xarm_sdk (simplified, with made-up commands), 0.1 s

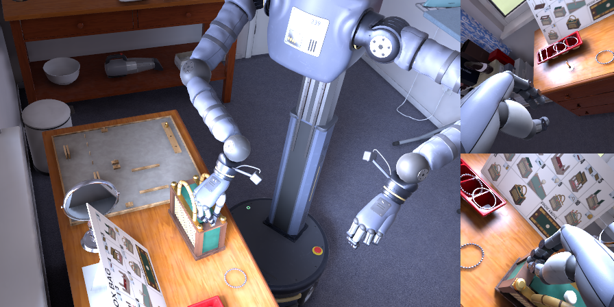R 577 50 156, -4 10 -99, 97 -22 -6, 0, tips 17 44 124, 24 52 126, 6 51 125, -10 41 61, -21 40 55. L 461 421 271, 0 0 -100, -98 17 0, 21, tips 15 -29 125, 24 -65 125, 6 -65 125, -10 -40 66, -21 -39 59. Base. Camera 1312 549 1202, -63 -40 -67, -60 79 9
right.set_servo_cartesian([577.1, 50.4, 155.8, -176.8, -5.0, 77.0])
right.set_gripper_position(0)
right.move_thumb(17.4, 44.2, 123.6)
right.move_index(23.7, 52.5, 125.8)
right.move_middle(6.1, 51.3, 125.0)
right.move_ring(-10.1, 41.2, 60.9)
right.move_little(-21.0, 40.0, 55.2)
left.set_servo_cartesian([461.4, 420.9, 271.5, -179.8, -0.2, -100.1])
left.set_gripper_position(185)
left.move_thumb(15.2, -29.1, 124.8)
left.move_index(23.7, -65.1, 125.1)
left.move_middle(6.1, -64.9, 125.3)
left.move_ring(-9.6, -40.2, 65.7)
left.move_little(-21.2, -39.3, 59.3)
base.move(0.0, 0.0, 0.0)

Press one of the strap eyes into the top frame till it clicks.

right.set_servo_cartesian([576.1, 47.2, 165.0, -176.1, -5.6, 78.4])
right.move_thumb(15.8, 52.1, 121.1)
right.move_index(22.7, 48.2, 123.8)
right.move_middle(5.7, 48.9, 123.1)
right.move_ring(-10.1, 41.7, 59.4)
right.move_little(-21.0, 40.5, 53.7)
left.set_servo_cartesian([460.7, 420.0, 272.3, -179.7, -0.1, -100.1])
left.set_gripper_position(188)
left.move_thumb(15.1, -29.2, 124.8)
left.move_index(23.7, -64.9, 125.1)
left.move_ring(-9.7, -40.2, 65.3)
left.move_little(-21.0, -39.4, 59.3)
